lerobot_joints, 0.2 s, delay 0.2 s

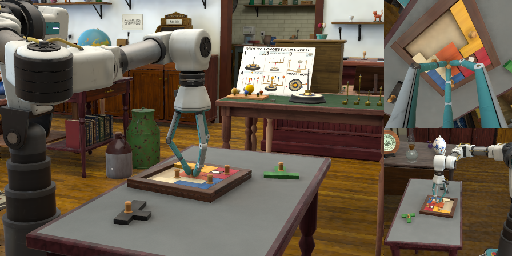R joints 79 42 -77 120 80 -96 64, 529 -111 837, 1 2 -100, 98 21 2, 8, tips 0 -9 199, 10 6 199, -9 6 199. Torso joints 282. Base. Camera 873 -1248 1166, -29 94 -19, 96 29 0
{"j1.pos": 78.9, "j2.pos": 41.8, "j3.pos": -77.5, "j4.pos": 120.4, "j5.pos": 79.5, "j6.pos": -96.1, "j7.pos": 64.4, "grip.pos": 4, "thumb_x.pos": 0.0, "thumb_y.pos": -9.1, "thumb_z.pos": 198.9, "index_x.pos": 9.7, "index_y.pos": 5.8, "index_z.pos": 199.1, "middle_x.pos": -8.7, "middle_y.pos": 5.8, "middle_z.pos": 198.9, "t1.pos": 282.3, "forward.pos": 0.0, "left.pos": 0.0, "turn_left.pos": 0.0}

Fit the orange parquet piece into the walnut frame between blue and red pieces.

{"j1.pos": 79.0, "j2.pos": 41.8, "j3.pos": -77.4, "j4.pos": 120.5, "j5.pos": 79.7, "j6.pos": -96.2, "j7.pos": 64.4, "grip.pos": 12, "thumb_x.pos": 0.0, "thumb_y.pos": -16.9, "thumb_z.pos": 199.0, "index_x.pos": 16.0, "index_y.pos": 9.6, "index_z.pos": 199.2, "middle_x.pos": -15.1, "middle_y.pos": 9.3, "middle_z.pos": 199.1, "t1.pos": 282.2, "forward.pos": -0.2, "left.pos": 0.0, "turn_left.pos": 0.0}
